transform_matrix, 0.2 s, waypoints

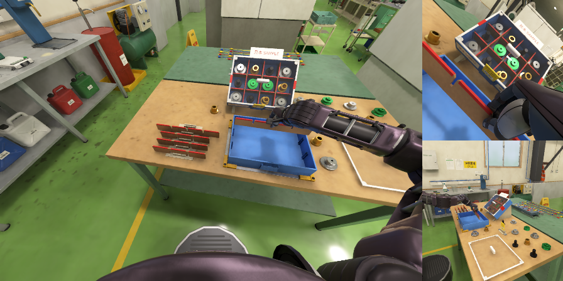R 540 -256 106, 13 -2 -99, 99 -10 13, 0, tips 13 35 103, 19 45 105, 5 43 104, -9 36 47, -18 35 43. Base. Head 0 52. Camera 126 -3 529, 62 0 -79, 0 -100 0
matrix: 0.103 0.986 0.129 0.540 0.995 -0.102 -0.015 -0.256 -0.002 0.130 -0.991 0.106; gripper: 0.000; thumb: 0.013 0.035 0.103; index: 0.019 0.045 0.105; middle: 0.005 0.043 0.104; ring: -0.009 0.036 0.047; little: -0.018 0.035 0.043
base: 0.000 0.000 0.000
head: 0.000 0.907

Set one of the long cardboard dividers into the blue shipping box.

matrix: 0.095 0.987 0.129 0.540 0.996 -0.094 -0.009 -0.256 0.003 0.129 -0.992 0.103; thumb: 0.019 0.070 0.078; index: 0.014 0.022 0.091; middle: 0.004 0.024 0.091; ring: -0.009 0.037 0.047
head: 0.000 0.905
